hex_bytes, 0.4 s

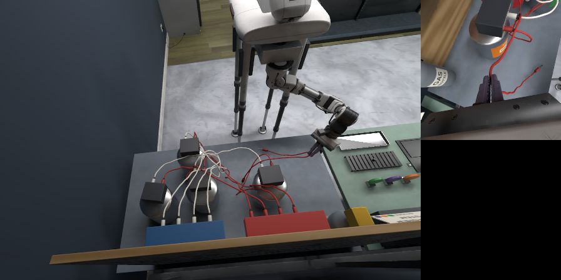R 414 883 458, -45 84 -31, -57 -1 82, 5. Base. Camera 1910, -8 84 54, 100 9 0

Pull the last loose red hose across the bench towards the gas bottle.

5954BBAD08456D3777FFF800800800
